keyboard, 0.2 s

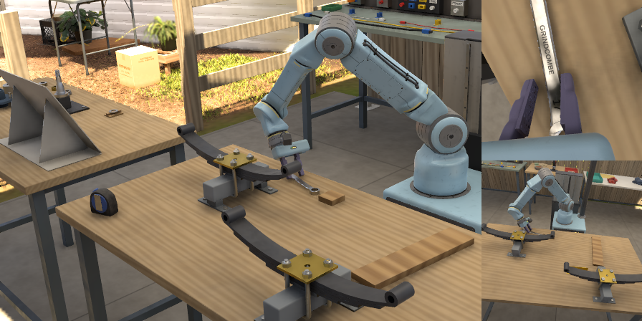R 85 809 1889, 23 84 -49, -91 0 -42, 29. Camera 824, -3 37 93, 100 7 0

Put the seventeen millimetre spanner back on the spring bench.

> a3 r16 s1
